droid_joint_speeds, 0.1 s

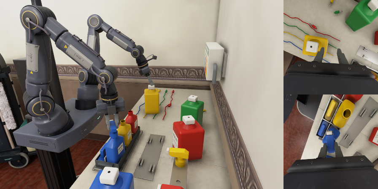R joints -51 27 -46 115 -1 49 -114, 386 -159 207, -1 0 -100, 84 54 -1, 23. L joints -19 7 -31 115 -31 36 27, 437 342 252, 34 13 -93, 35 -94 0, 43. Torso joints 583. Base. Camera 707 -747 593, -28 89 -35, 96 28 -4

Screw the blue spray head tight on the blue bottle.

[-0.41, 0.28, -0.61, -0.02, 0.56, 0.03, 1.54, 1.00, 0.00, 0.00, 0.00, 0.00, 0.00, -0.01, 0.00, 0.61, 0.001, 0.000, 0.000, 0.00]
